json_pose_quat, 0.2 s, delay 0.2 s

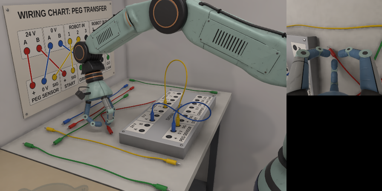R 535 -85 28, -33 24 -91, 75 -52 -41, 22, tips 0 -19 133, 16 10 132, -16 10 133. Base. Camera 139 612 436, 33 -87 -36, -94 -35 -1
{"arm": {"position": [0.535, -0.085, 0.028], "rotation": [0.186, -0.866, -0.454, 0.094], "gripper": 0.022, "thumb": [0.000, -0.019, 0.133], "index": [0.016, 0.010, 0.132], "middle": [-0.016, 0.010, 0.133]}, "base": [0.000, 0.000, 0.000]}

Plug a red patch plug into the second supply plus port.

{"arm": {"position": [0.523, -0.087, 0.019], "rotation": [0.148, -0.876, -0.453, 0.079], "gripper": 0.023, "index": [0.016, 0.010, 0.133]}}
